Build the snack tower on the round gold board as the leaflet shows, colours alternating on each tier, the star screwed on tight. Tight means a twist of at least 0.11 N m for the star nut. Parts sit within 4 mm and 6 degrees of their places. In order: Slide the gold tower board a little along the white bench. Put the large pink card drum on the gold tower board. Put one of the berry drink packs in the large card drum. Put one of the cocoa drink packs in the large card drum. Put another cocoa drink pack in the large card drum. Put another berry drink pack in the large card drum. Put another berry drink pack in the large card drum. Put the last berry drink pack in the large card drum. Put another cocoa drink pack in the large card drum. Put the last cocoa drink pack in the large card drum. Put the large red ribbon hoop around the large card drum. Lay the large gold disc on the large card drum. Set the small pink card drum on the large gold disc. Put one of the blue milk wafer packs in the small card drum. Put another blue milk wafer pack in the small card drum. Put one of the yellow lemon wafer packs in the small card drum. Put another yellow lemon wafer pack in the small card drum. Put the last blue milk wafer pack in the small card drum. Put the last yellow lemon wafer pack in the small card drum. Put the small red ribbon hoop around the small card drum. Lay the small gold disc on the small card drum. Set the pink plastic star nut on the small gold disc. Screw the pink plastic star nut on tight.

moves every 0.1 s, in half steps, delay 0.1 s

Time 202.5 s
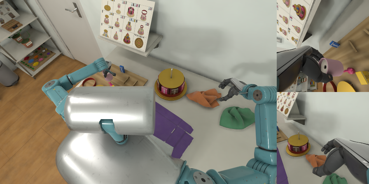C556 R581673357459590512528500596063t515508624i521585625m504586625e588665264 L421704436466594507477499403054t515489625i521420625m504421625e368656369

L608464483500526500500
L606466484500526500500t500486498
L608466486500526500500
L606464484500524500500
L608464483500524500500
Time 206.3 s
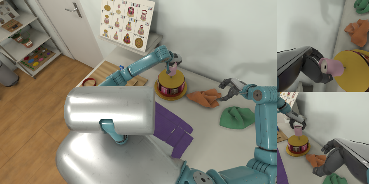C556 R581673357459590512528500596063t515508624i521585625m504586625e588665264 L530688422486594530410500457054t515489624i521420625m504421625e448665383

L500534500
L500518500
L500506500
hold
hold
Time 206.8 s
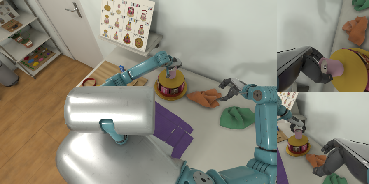C556 R581673357459590512528500596063t515508624i521585625m504586625e588665264 L530695422486594530410500457054t515489624i521420625m504421625e447668381

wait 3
L501502498
L501504498
hold
L500504500t499486499m501505499
L500504500
L500504500
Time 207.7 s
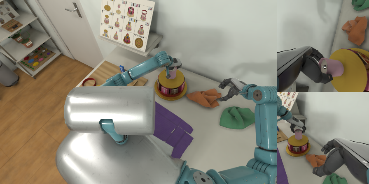C556 R581673357459590512528500596063t515508624i521585625m504586625e588665264 L530696422486594530410500457054t515489624i521420625m504421625e447668381

hold
hold
L500500500
hold
Lt502485499m500505499
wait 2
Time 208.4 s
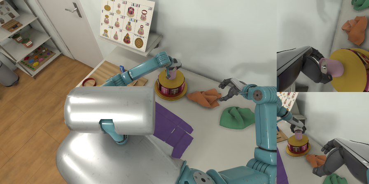C556 R581673357459590512528500596063t515508624i521585625m504586625e588665264 L530697422486594530410500457054t514489624i521420625m504421625e447669381

L500512500503500500500
L498522499
L498522499
L500514500
L500510500
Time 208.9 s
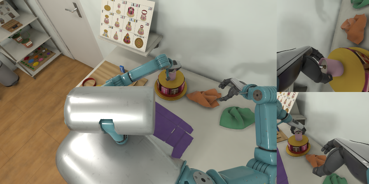C556 R581673357459590512528500596063t515508624i521585625m504586625e588665264 L530700422486594531410501457054t515489624i521420625m504421625e446670380

L500506500
L500504500
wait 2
Lt501493500i500505500m500503500
Lt501500500i500501500m500501500
Lt500501500i500499500m500499500
Lt500501500i500498500m500498500
Lt500502500i500498500m500498500
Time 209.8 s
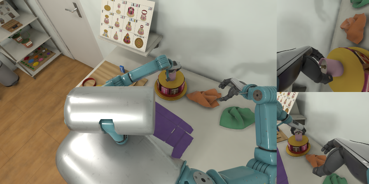C556 R581673357459590512528500596063t515508624i521585625m504586625e588665264 L530702422486594531410501457057t515491624i521419625m504420626e446671380

Lt500503500i500497500m500497500
Lt500507500i500492500m500491500
Lt500507500i500490500m500490500
Li500493500
hold
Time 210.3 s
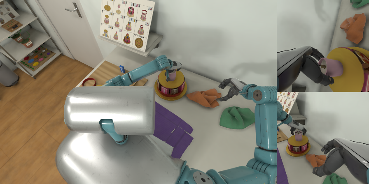C556 R581673357459590512528500596063t515508624i521585625m504586625e588665264 L530702422486594531410501457074t515498624i521409626m504410626e446671380

hold
Lt501500500
R487500497 L500490500
R460502492 L500472500
R435502488500498500500 L500456500
R419500485500496500500 L500446500
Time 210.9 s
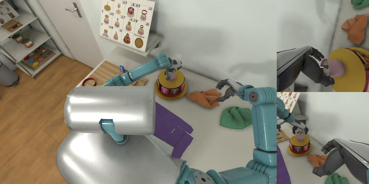C556 R576674356459590512528500596063t515508624i521585625m504586625e587666263 L530698422486594531410501457076t515499624i521408626m504408626e447670380

R425500487 L500450500
R444500490 L500462500
R467502493 L500478500
R487500497 L501490498
R497500500500498500500
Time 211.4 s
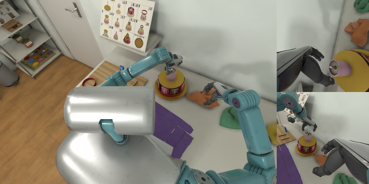C556 R561674353459591512527500596063t515508624i521585625m504586625e586668262 L530688422486594531410501457076t515499624i521408626m504408626e448666382

hold
hold
Li500499500
Lt499503500i498495500m500513497
Lt500508500i496491500m501535482
Lt500511499i495489498m502542463
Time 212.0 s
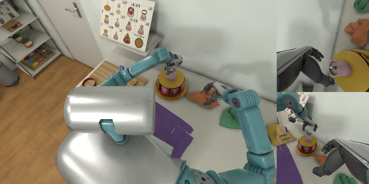C556 R561674353459591511526500596063t515508624i521585625m504586625e586668262 L530688422486594531410501457076t515501624i520404626m504417624e448665382

Lt500510499i496492498m502532455
hold
hold
Lm500501495
Lm500500498
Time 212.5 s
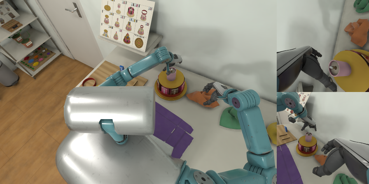C556 R561674353459591511526500597063t515508624i521585625m504586625e586668262 L530688422486594531410501457072t515513623i515394624m506457576e448665382

L485504503498498499500t500492502i500505502
L458508507497494497500t500486502i500511502e459510512
L430514512495492496500t500486501i499511501
L408518517493490496500i499512500
L398520517493488496500t500495500i500511500
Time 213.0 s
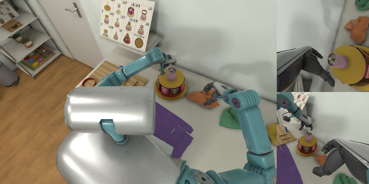C556 R561674353459590511526500597063t515508624i521585625m504586625e586669263 L520690423487595528412502453054t515500625i515406626m506457574e440668384

L393520513494488498500i500512500
L393522507494490498500t500498498i500511500
L392522502494492498500t500493500i500504500
L393522494493488496500t500489500i500504500
L394522487489484494500t500499500
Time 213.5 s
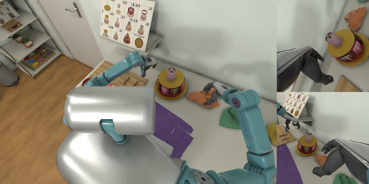C556 R561674353459590511526500597063t515508624i521585625m504586625e586669263 L491696425488597522417502445039t515492625i515421626m506457574e414673383

L394522480489482494500t500497500i501508499m500500499
L395522476491484495500i500501500m500499500
L395522473492484494500t500497500m500500501
L396522471492486494500t500496499m500500501
L401522472491488495500i500502500
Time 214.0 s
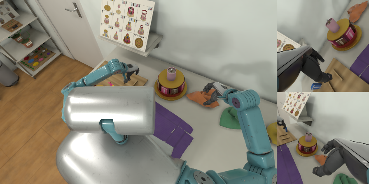C556 R561674353459590511526500597063t515508624i521585625m504586625e586669263 L463702418492599513426503432032t515487625i515424626m506456574e385671374

L410520477493488496500t500498500i500499500e407408465
L417516481495488496500i500499500e422358482
L432514482495490496500
Re500500500 L450512482e501304524
L458512481494496498500e520352517
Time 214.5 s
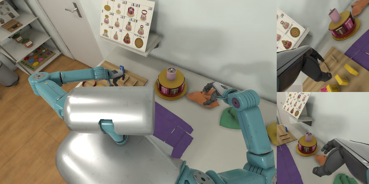C556 R561674353459590512526500597063t515508624i521585625m504586625e586668263 L442706412495600508433502426030t515484624i515423626m506457575e362639367

L449508486495492496500e515402497
L432514482495492496500e503430481
L411518478494490495500
L407524475493488496500
L412534474493488496500
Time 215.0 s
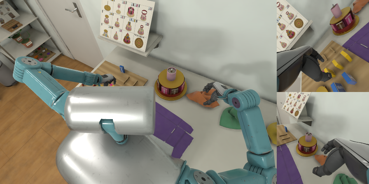C556 R561674353459590511526500597063t515508624i521585625m504586625e586668263 L424710407499600503438502421030t515484625i515423626m506457575e364612365

L438540480494490498500
R500500500 L469540490
L491530495
L498514499
hold
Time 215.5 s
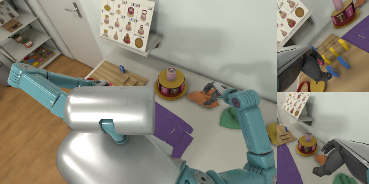C556 R561674353459591511526500597063t515508624i521585625m504586625e586668262 L414718404500600500443500418030t515484625i515423626m506457575e359615360

hold
L500502500
hold
hold
L500502500
L500512500501498498500
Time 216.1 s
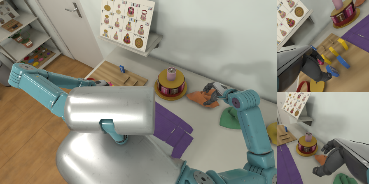C556 R561674353459591511526500596063t515508624i521585625m504586625e586668262 L414719404500600500443500418030t515484625i515423626m506457575e359615360

L500522500500496497500
L499526502
L500526500
L500524500
L500520500
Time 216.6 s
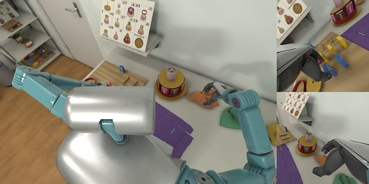C556 R561674353459591511526500596063t515508624i521585625m504586625e586668262 L414724404501600500444501417030t515484625i515423626m506457575e359620361

L500512500
L500504500
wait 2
Lt500497500i500503500
Lt500495500i500505500
Lt500495500i500506500
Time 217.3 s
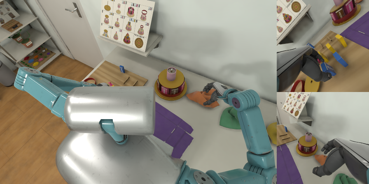C556 R561674353459591511526500597063t515508624i521585625m504586625e586668262 L414727404501600500444501417029t515484625i515423626m506457575e359623362

Lt500495500i500506500
Lt500496500i500506500
Lt500496500i500506500
Lt500495500i500506500
Lt500499499i500502499
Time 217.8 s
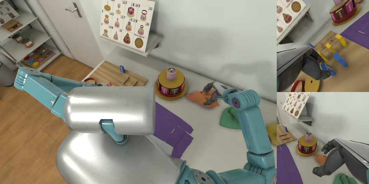C556 R561674353459591511526500597063t515508624i521585625m504586625e586668262 L414727404501600500444501417018t515477625i515432626m506457575e359623362

Lt500495499i501506499m500500499
Lt500491498i501509497m500500497
L500496500t500489498i501511497
L497472503i501510497m500500497
L496448507500496500500t501488498i501510498m500500497
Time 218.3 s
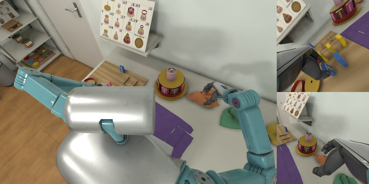C556 R561674353459591511526500597063t515508624i521585625m504586625e586668262 L414726404501600500444501417017t515476624i515434625m506456572e359623362

L494444513500476500500m500500497
L491452521500454500500m500500497
L487454528500442500500
L485452534500438500500i502511497m500500497
L483450536499436502500
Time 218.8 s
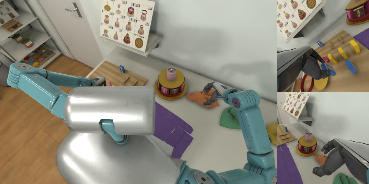C556 R561674353459591511526500596063t515508624i521585625m504586625e586668262 L412713408501600500470501405016t515475625i515434626m506456568e359613359

L485448534499438502500m500500497
L485448534500438500500
L483448536502438501500m500499498
L483448536502438501500
L486448535500438500500
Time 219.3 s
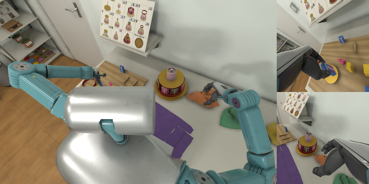C556 R561674353459591511526500596063t515508624i521585625m504586625e586668262 L407699418500600501527500404016t515476625i515434626m507456564e360614360

L486448535500438500500
L483448536499438502500
L483448536500438503500
L483452533500440503500
L486466523499456502500
